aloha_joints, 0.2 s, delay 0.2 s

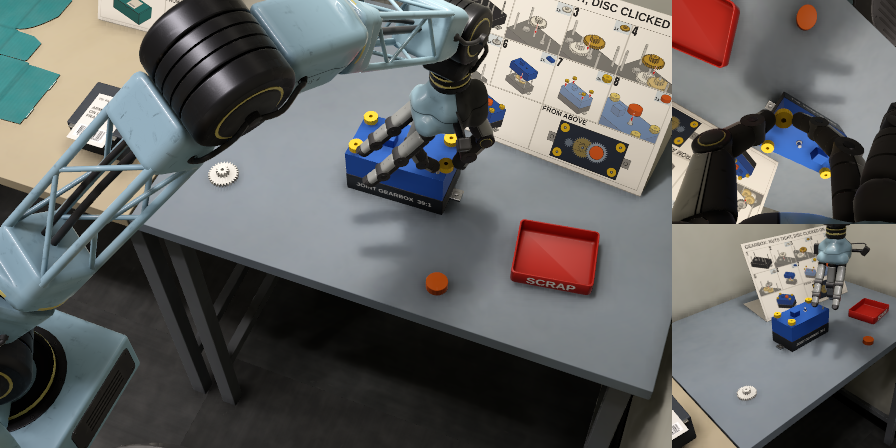R joints 57 42 34 92 -27 55 -133, 657 -403 159, 0 0 -100, -49 87 0, 19, tips 0 -23 175, 30 123 158, 0 20 178, -30 126 156. Torso joints 484. Base. Camera -259 -683 1291, 52 28 -80, 39 -92 -6
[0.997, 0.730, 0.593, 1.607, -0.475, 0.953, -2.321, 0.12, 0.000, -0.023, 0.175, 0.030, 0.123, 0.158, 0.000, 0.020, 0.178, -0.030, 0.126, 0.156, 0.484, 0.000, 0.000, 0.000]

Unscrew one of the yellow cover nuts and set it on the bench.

[0.915, 0.679, 0.392, 1.631, -0.319, 0.898, -1.678, 0.03, 0.000, -0.014, 0.172, 0.030, 0.127, 0.154, 0.000, 0.005, 0.173, -0.030, 0.127, 0.155, 0.484, 0.000, 0.000, 0.000]
